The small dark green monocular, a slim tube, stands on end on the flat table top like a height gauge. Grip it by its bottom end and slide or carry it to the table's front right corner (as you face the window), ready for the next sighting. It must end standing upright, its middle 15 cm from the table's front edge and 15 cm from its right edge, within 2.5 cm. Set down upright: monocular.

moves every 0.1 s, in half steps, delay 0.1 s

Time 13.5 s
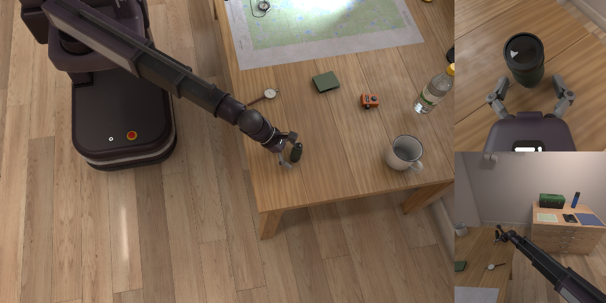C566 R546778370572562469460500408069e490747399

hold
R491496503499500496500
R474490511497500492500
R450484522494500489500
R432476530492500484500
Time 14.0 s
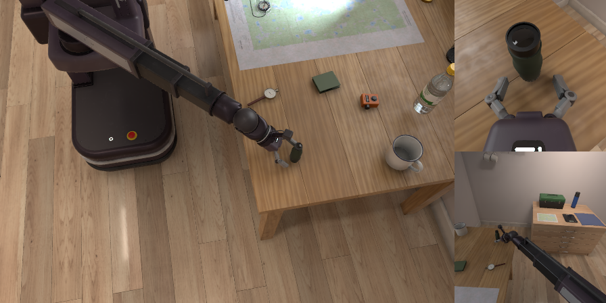C566 R542776371574559468460500408069e487747401

R420470537491500480500
R418468537491500480500
R428472531491500482500
R445478524495500485500
R467486514497500491500
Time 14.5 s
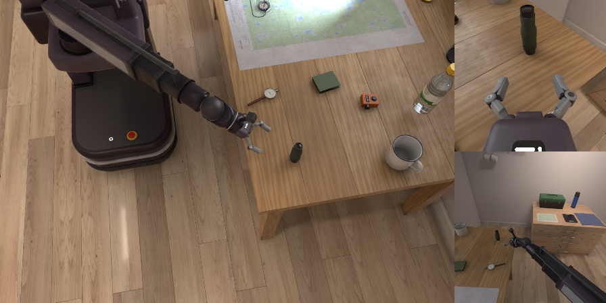C566 R521769380582544464460500408069e463747412

R485494505
hold
hold
hold
hold
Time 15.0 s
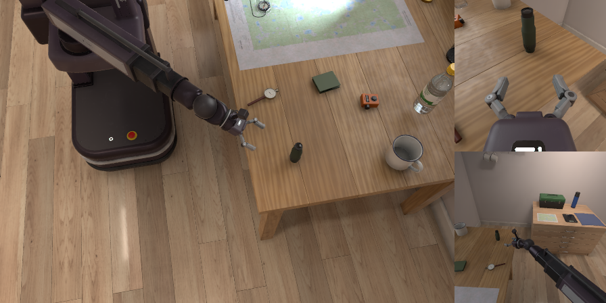C566 R518768382584541463460500408069e458748415

hold
hold
hold
hold
hold
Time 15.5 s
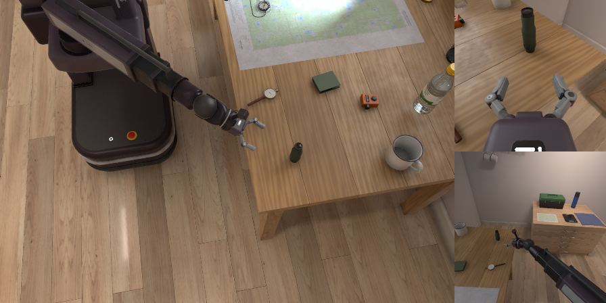C566 R518768382584541463460500408069e458748415

done
